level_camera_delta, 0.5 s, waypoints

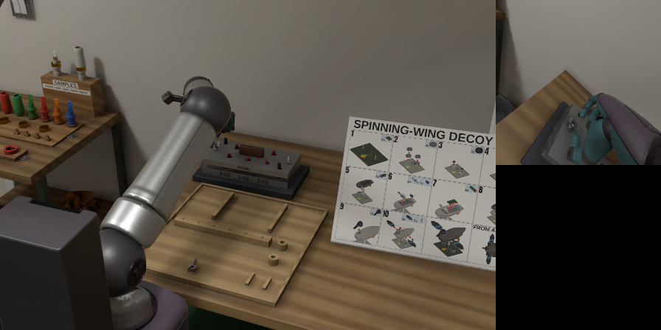R -100 850 1623, 5 100 2, 30 -3 95, 20, tips 17 23 107, 17 71 107, 6 44 68, -10 41 59, -22 40 54. Base. Camera 943, -1 49 87, 100 1 0

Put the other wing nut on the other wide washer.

R483514287501570501501t501500499i500501500m500500506r500499506l501499506
